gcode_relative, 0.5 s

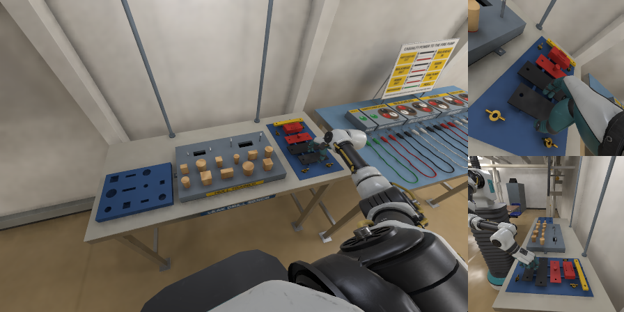R 441 -625 19, 0 0 -100, 99 -13 0, 60, tips 15 9 124, 23 84 126, 6 84 125, -10 40 66, -22 39 60. Base. Head -23 49. Camera 63 -37 672, 61 -25 -75, -39 -92 0

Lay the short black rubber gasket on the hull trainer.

G91 G1 X0.1 Y0.4 Z-14.5 A-0.1 B-0.2 C0.3 S59.7
